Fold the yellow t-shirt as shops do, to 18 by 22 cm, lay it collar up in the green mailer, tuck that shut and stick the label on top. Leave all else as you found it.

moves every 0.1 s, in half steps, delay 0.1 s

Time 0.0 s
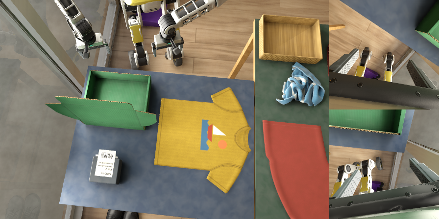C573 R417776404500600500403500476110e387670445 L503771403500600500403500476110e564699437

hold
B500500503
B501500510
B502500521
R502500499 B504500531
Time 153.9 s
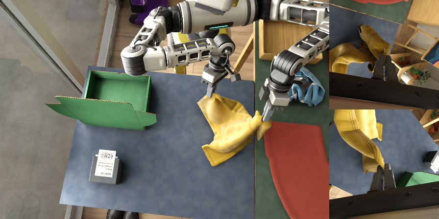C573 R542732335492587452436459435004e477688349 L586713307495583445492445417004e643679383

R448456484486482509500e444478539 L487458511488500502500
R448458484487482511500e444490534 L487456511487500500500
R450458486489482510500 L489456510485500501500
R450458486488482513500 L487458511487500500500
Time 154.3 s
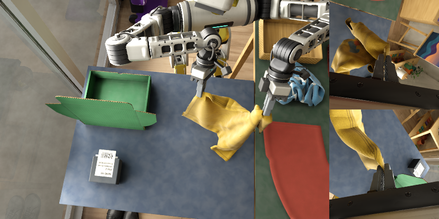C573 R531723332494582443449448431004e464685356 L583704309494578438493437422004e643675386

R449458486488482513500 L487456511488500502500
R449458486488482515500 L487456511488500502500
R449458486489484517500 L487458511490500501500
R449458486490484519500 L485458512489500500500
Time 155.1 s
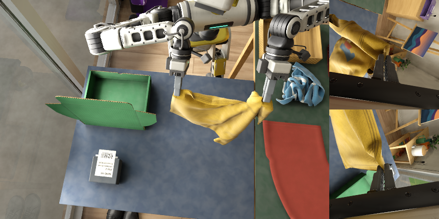C573 R509705326493570429480429432004e446690368 L577686314493567426494426433004e640669392

R458468489490488514500 L486468509492500501500
R470476493493490511500 L490476508494500500500
R479484495494494506500 L491482505494500500500
R489492498497496503500
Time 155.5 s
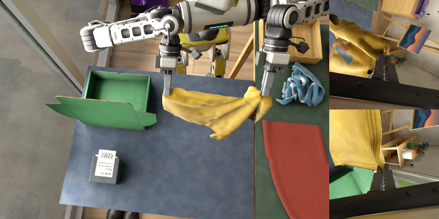C573 R501699324493565424493424435004e440693373 L574679316493563422494422438004e638666393

R496498499
L500500500
hold
hold
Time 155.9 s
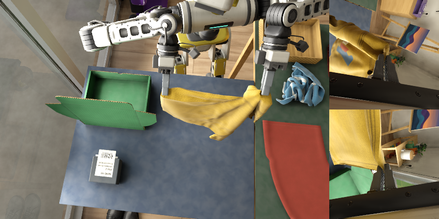C573 R500699324493564424494424436004e439694374 L574679316493562422494421439004e637666394

hold
hold
hold
hold
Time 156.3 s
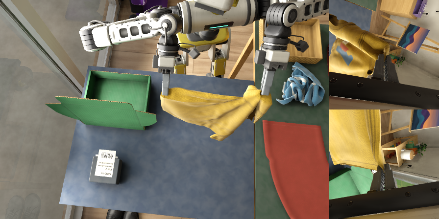C573 R500699324493565424494424436004e439694374 L574679316493562422494421438004e637666394

hold
hold
hold
hold
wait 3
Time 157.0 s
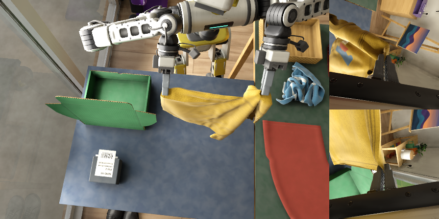C573 R500699324493565424494424436004e439694374 L574679316493562422494421438004e637666394

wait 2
R503500497 L502500499
R504500494 L505500496 B498500498
R505500490e504494501 L507500491500498500500 B496500495
R506498487500498500500 L507500489 B494500492
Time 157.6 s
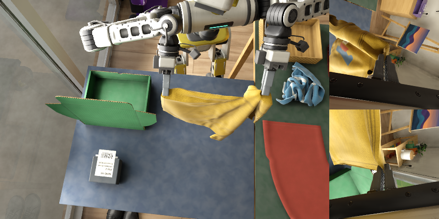C573 R500699323493565424494424436004e439694374 L574679316493562422494421438004e638666394

R509498482 L508498487500498500500 B492500489
R513500476500496500500 L513500483500498500500 B490500487
R517502471 L519500483500496500500 B489500485
R520500467498496501500 L523498481498494501500 B488500484
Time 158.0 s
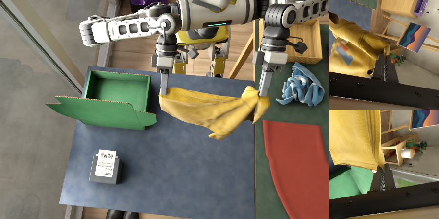C573 R498699324492565424493424436004e438693379 L572679316492562422493422438004e636667393

R525500464498494501500 L526498478498494501500 B486500482
R529500462500492500500 L529500475500494500500 B485501481
R530498460500492500500 L531500474500494500500 B484501480
R531500455500492500500 L535500473500492500500 B484500479
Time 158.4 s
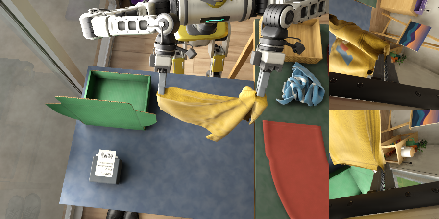C573 R497699325491565424492424436004e439692386 L570679315491562422493422438004e634668394

R533500455498492501500e524490477 L535500473500492500500 B484500478
R533500455498492501500e526488476 L534498475498492501500 B484500478
R535498454498492501500e527492474 L538498476498492501500 B484500479
R537500455500492500500e528494471 L540500475500492500500 B484500480
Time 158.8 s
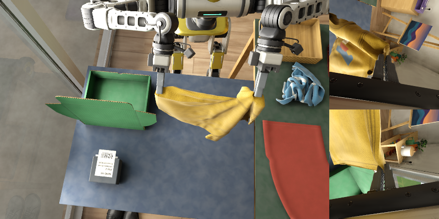C573 R495699325490565424492424436004e440690394 L568679315490562422492422438004e631669394

R535500456500492500500e529494473 L538502476500492500500 B485501480
R536500458500492500500 L537500479500492500500 B486501481
R535500460500492500500 L538498480500492500500 B487500483
R532500463497492499500 L534498482500492500500 B488500485
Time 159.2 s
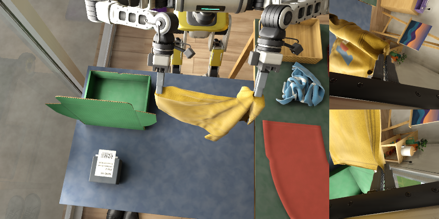C573 R496699325490565425492424436004e443689401 L569679315490562422492422438004e630671395

R527500469497494499500 L530500483500494500500 B489500486
R525498474500494500500 L528500488500494500500e508498506 B491500488
R524500479500494500500 L526500491498494501500 B493500491
R521500482500494500500 L521498495498496501500 B495500494
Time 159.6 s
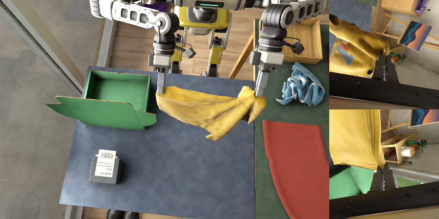C573 R496699325491565424492424436004e446688405 L570679316491562422493422438004e629672397

R519500487 L518500498500496500500 B497500496
R514500491500498500500 L515500499
R511500494498498501500 L511500500
R508500497 L509500501500498500500
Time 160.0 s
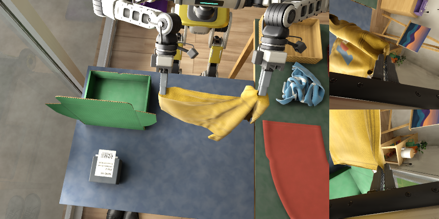C573 R498699324492565424493424436004e448688405 L572679316492562422494422438004e631672398

R506500500500498500500 L507500502
hold
hold
L500500500
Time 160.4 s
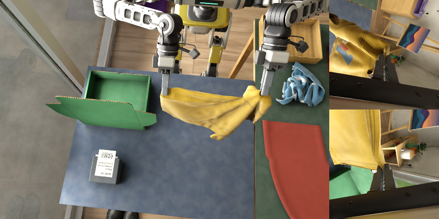C573 R500699324493564424494423436004e448688405 L573679316493562422494422438004e632672398

hold
hold
hold
hold
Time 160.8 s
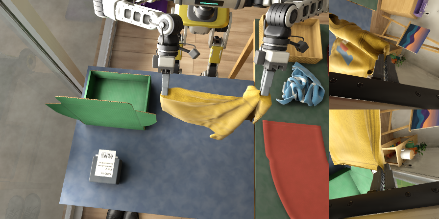C573 R500699324493564424494424436004e448688405 L573679316493562422494422438004e632672398

hold
hold
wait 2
R502498493498500501500 L502498493
R503496484 L504496486498500501500
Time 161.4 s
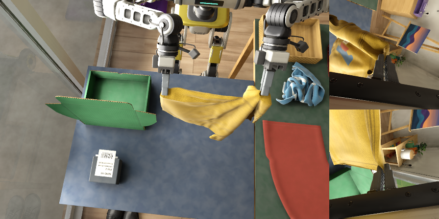C573 R500699324493564424494424436004e448688405 L573679316492562422494422438004e632672398

R506494475496500501500 L506494475496500499500
R507492466494500500500 L508492468494500500500
R507492459492500501500 L509492459494500500500
R507494453490500501500 L509494454494500500500
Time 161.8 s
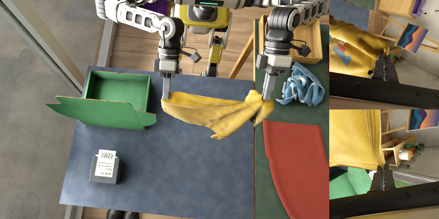C573 R501698319493562422494422438004e451688403 L574678311493560421495420440004e630673397

R506494451490500501500 L506496451492500501500
R504496450490498501500 L504496452492500501500
R501498449490498501500 L503498448492500501500
R500500445492500501500 L500500445494500500500
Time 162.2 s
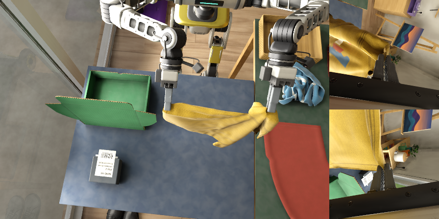C573 R502697309492557418495418443004e455689399 L576677301492557418495418444004e627675393

R500504441494500500500e529504481 L498502441494500500500
R500504441492500501500 L498504441492500501500
R499506449492500501500 L499506449492500501500
R498510465494500500500 L499510462494500500500
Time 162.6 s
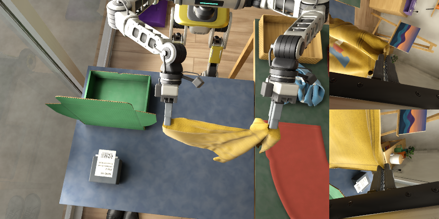C573 R502697296492553416495415447004e461691395 L576677289492553416495415447004e620678388

R498518488 L500520487
R501528510502500499500 L501528510500500500500
R503536527504500501500 L503534527504500501500
R503538533506500500500 L504538535506500500500
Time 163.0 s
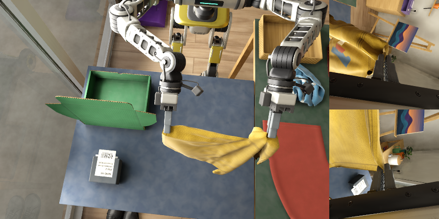C573 R502701293492551415495414449004e462693393 L576681285492551414495414449004e621680386

R501536538506500500500 L502536537506500500500
R501532540506500500500 L503530539504500501500
R502530542 L502526542504500501500e528492520
R502528542504500501500 L502526542506500500500e526492519
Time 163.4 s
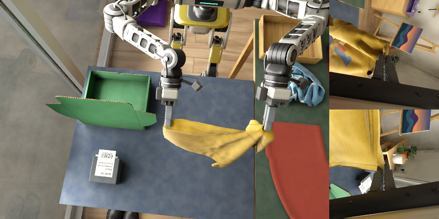C573 R502709300492555417495416446004e456695395 L576689293492554416495416446004e628680389

R500526542506500500500 L501526544
R501524544 L501528544504500499500
R503526544504500499500e478500516 L503528544506498498500
R502528542506500498500 L502526542506500500500
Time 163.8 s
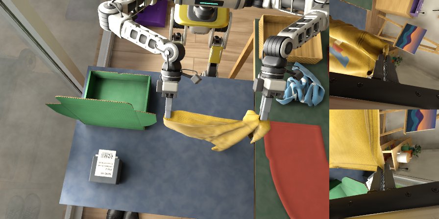C573 R503715311492557418495418443004e450696399 L577695303492557418494418443004e636679394

R502528542506500500500 L502528542506500500500
R501528540506500500500 L501528540504500501500
R501528540506500500500 L501528540506500500500
R501530540506500500500 L501528540506500500500
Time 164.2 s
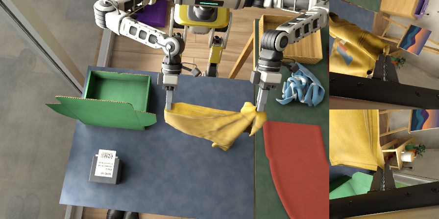C573 R503720318493560420494420440004e447697401 L577700311493560420495420440004e639680396

R503530539506500500500 L501530540506500500500
R501530540506500500500 L501530540506500498500
R501530540506500500500 L501530540506500498500
R501530540506500500500 L503528539506500500500
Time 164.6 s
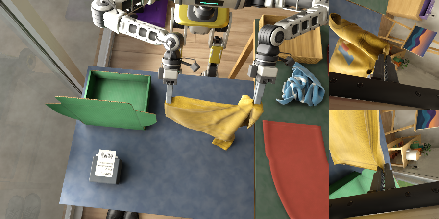C573 R503726327493563423494423437004e444699403 L577707320493563423494422437004e643681398

R502528535 L502526535e513500512
R502524531504500499500 L502524529504500501500
R500518523504500501500e494498506 L500518523
R501512515e497498503 L502514516504500499500
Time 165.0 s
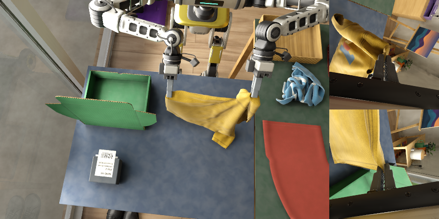C573 R504732335493566425494425435004e441700404 L578712327493566425494424435004e646682400

R501506508e499498503
L501502502
hold
hold
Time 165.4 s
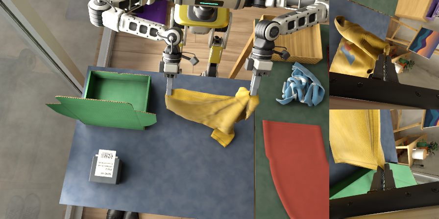C573 R504734337493567426494425434004e441700405 L578714329493567426494426433004e647682401

hold
hold
hold
hold
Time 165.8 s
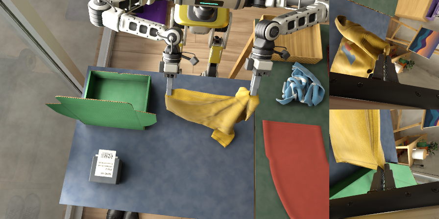C573 R504734337493567426494425434004e441700405 L578714329493567426494426433004e647682401

hold
hold
hold
hold
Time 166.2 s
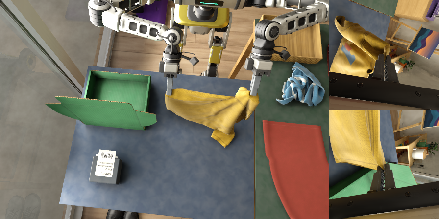C573 R504734337493567426494425434004e441700405 L578714329493567426494426433004e647682401

hold
hold
hold
hold
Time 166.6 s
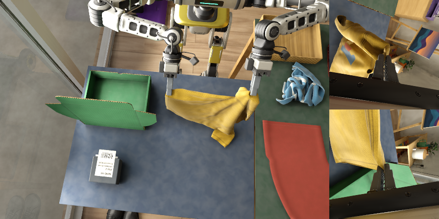C573 R504734337493567426494425434004e441700405 L578714329493567426494426433004e647682401

hold
R501498485 L499498496
R502496470 L499498492
R501494455 L498496488
R502492446497500499500 L499496485
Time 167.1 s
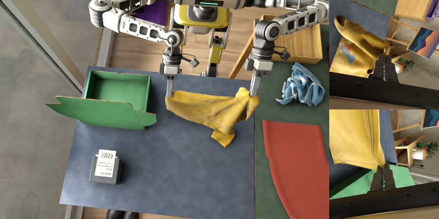C573 R504734334493567426494426433004e442700404 L578714329493567426494426433004e646682400

R502490444 L497494486498500501500
R500492447 L498496488
R501494455498500501500 L499496492
R501496466 L500498494
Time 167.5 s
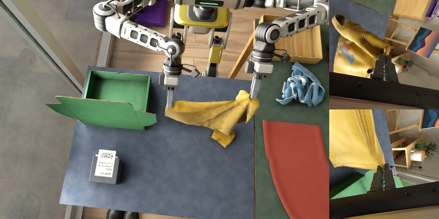C573 R504732322493566426494425434004e446701400 L577713326493566425494425434004e645682399

R501498478496500499500 L499498498498500501500
R500502487 L500500500
R499514504500500500500e497498503 L500504506500500500500
R500524517 L500510511502500499500
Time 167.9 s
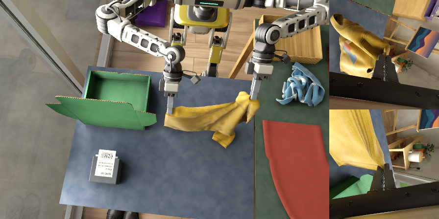C573 R504732317493565424493424436004e448702398 L577712325493566425494425435004e645682399

R500526530504500501500 L500514517504500501500
R497522535506500500500 L500514519
R499516540 L499514522504500499500
R501512544504500499500 L500512523504500499500
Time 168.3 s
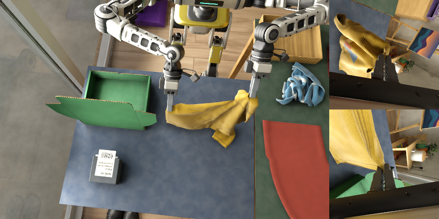C573 R504737322493567426494425434004e446702400 L577715328493567426494426433004e646683399

R499510547506500500500 L500512525
R499510547506500500500 L501512527504500501500
R499512545506500500500 L501514527506500500500
R499514540506500500500 L498516526506500500500
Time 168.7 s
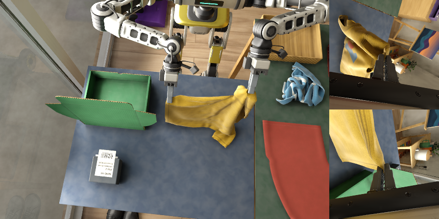C573 R504739332493569428493428431004e443703402 L577718333493569428494428431004e648683401

R499516539508500499500 L498518526506500500500e502494506
R499520540508500499500 L498518526506500500500
R497522541506500500500 L497520527506500498500
R497522539506500500500 L497520529506500498500
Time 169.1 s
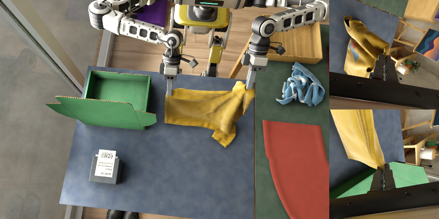C573 R504742341494572431493431428004e440703404 L577721339493572431494431428004e649683402

R499522539508500499500 L497522529508500499500
R499524539508500499500e493500509 L499522528508500499500
R498526537506500500500 L497524529506500500500
R497528535506500500500 L497522529506500500500
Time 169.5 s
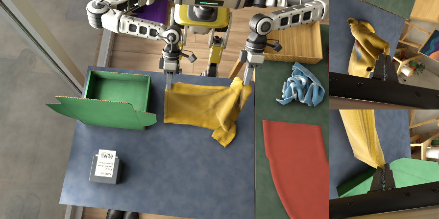C573 R504747349494576435493435425004e438704406 L576726345494576435493434425004e649683402

R497526533506500500500 L497522527506500500500
R497524529506500500500 L498522524506500500500
R499518522 L498516518
R499514515504500499500 L498510513504500499500
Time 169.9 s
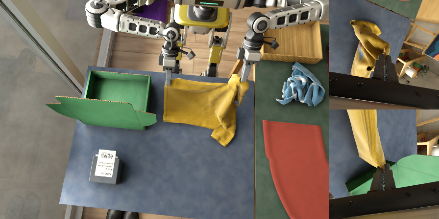C573 R503752356494578438493438422004e436706408 L576731351494578438493437422004e649684402

L500506506
hold
hold
hold
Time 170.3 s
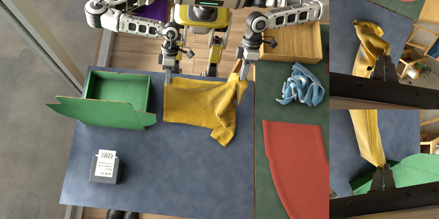C573 R503754358495579439492439421004e436707408 L576732352494579439493439421004e649684402

hold
hold
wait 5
R494502502 L494502502
R489502504 L490506501
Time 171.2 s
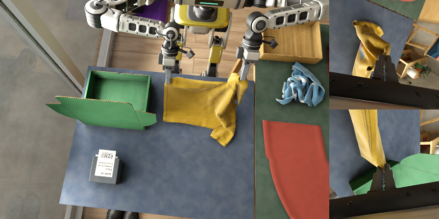C573 R503754358495579439492439421004e436707408 L576732352494579439493439421004e649684402

R482504504503500501500 L484510503
R479506505 L479512507503500501500
R474508509504500501500 L475514509504500501500e477486489
R470510511 L474516509504500501500
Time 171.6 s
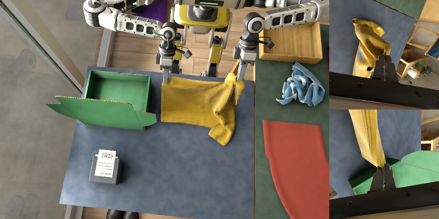C573 R500755358494580440493440421004e433708411 L573734353494579439493439421004e646683400

R470512512504500501500 L472518512504500501500
R472514512504500501500 L473520514504500501500
R473514514504500501500 L474520516504500501500
R474516517504500501500 L474520516506500498500
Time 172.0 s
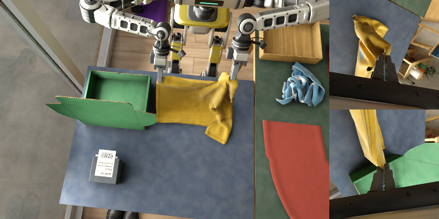C573 R493758361494582443493442419004e428711418 L566738356494581442493442419004e639680396

R477518519506500500500 L478520516506500498500
R481522519506500500500 L483522519506500500500
R488522519506500500500 L488524521506500500500
R492522520506500500500 L493524522506500500500
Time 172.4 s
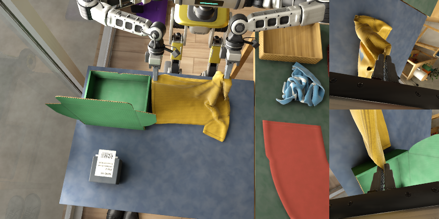C573 R489761365494584445493445417004e425713422 L562742359495583445493445417004e635680393

R497522520506500498500 L497522520506500500500
R498520520506500498500 L498520518506500500500
R499516515506500500500 L499516515
R500512511 L500510511504500499500
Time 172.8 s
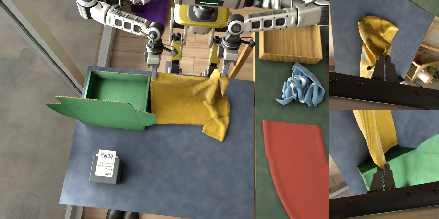C573 R488766369495586449492449414004e424715425 L561747364495586449493449414004e633681391

L500506506
L501502502
hold
hold
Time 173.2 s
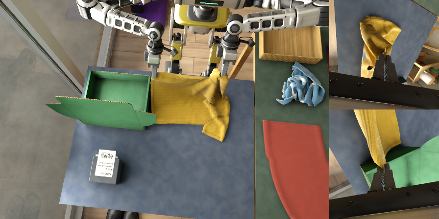C573 R488768370495587450492450414004e424715425 L561748365496587450492450414004e633681391

hold
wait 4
R501504504504500499500 L501502504503500501500
R503508509508500499500 L503506508504500501500
R503512516512500498500e505494496 L502512512508502499500
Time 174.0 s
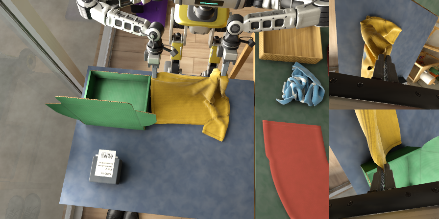C573 R488768371495587452492451413004e424715425 L561749365495587451493451413004e633681391

R504516518515500499500 L503514516512502498500
R505520521518500498500 L505518520516500498500e504504499
R507524525523500498500 L506520523518500498500
R505526528523500498500 L506522523518500498500
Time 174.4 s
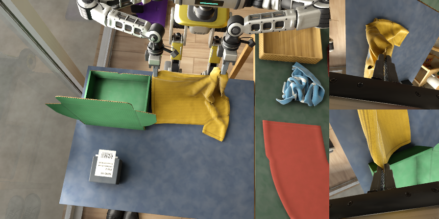C573 R489772375496592462491462408004e424715424 L562752369496591460492459409004e634682391

R505526528523500498500 L506522523519500500500
R505526526522500497500 L506522523519500500500
R507526525522500497500 L506522523516500498500
R507526525525500498500 L506524523518500498500
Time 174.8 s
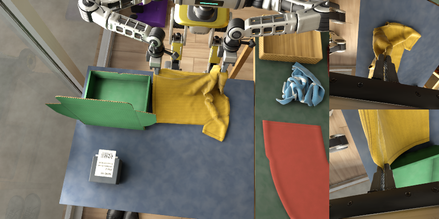C573 R490777381498597478491478403004e425716422 L564757374497596472491472404004e635685389

R505526528529500498500 L507526525520500497500
R506526530531500498500 L507526525521500499500
R505526528528500496500 L505524528521500499500
R505528526528500496500 L506524523521500499500
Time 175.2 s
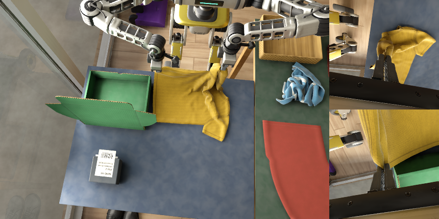C573 R491783387500600498491498400004e427717418 L565762379498599486491486401004e636688387

R505528520529500498500 L506522517520500497500
R503530509529500498500e518508473 L506520511516500498500
R502532499527500497500e520510472 L504518505510502499500
R502532489522500497500e518514473 L502516499e496506495
